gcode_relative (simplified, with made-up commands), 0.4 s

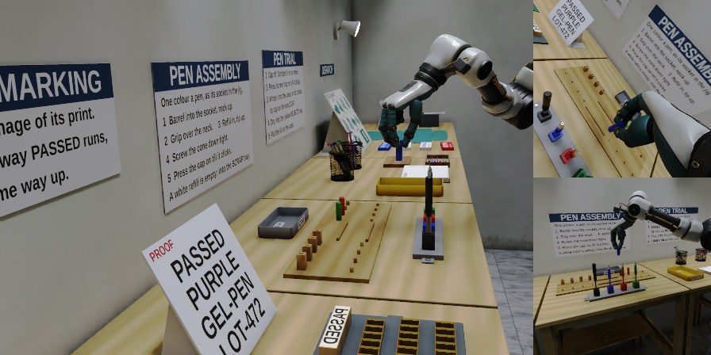R 471 -410 212, 6 -5 -100, 86 -51 8, 5, tips 15 37 124, 24 56 125, 6 58 125, -10 43 56, -22 42 51. Base. Camera 1478 355 394, -62 -76 -20, -77 64 -5

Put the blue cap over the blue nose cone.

G91 G1 X16.6 Y76.2 Z-4.3 A-1.2 B-0.6 C-0.2 S0.0
